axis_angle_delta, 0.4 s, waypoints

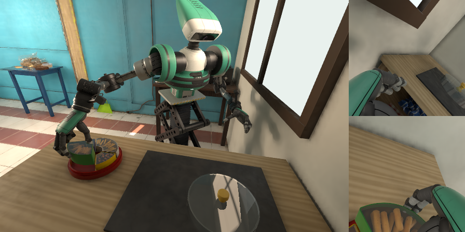R 301 -658 99, 11 6 -99, 36 -93 -2, 54, tips 15 11 125, 24 80 125, 6 80 125, -10 43 56, -22 42 51. L 400 66 61, 26 -93 -26, -96 -26 -1, 96, tips 15 12 123, 21 -106 124, 4 -106 125, -13 -107 122, -28 -104 102. Base. Camera 866 -607 467, -76 47 -44, 51 86 3

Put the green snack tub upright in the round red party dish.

right position: -0.4 -0.5 -1.2; rotation: -0.81 -0.15 0.57 0.9; gripper: 3.9; thumb: 0.2 2.8 -0.5; index: -0.1 -1.5 -0.2; middle: -0.1 -1.3 -0.4; ring: 0.0 0.0 0.0; little: 0.0 0.0 0.0
left position: 0.0 0.0 0.0
base: 0.0 0.0 0.0
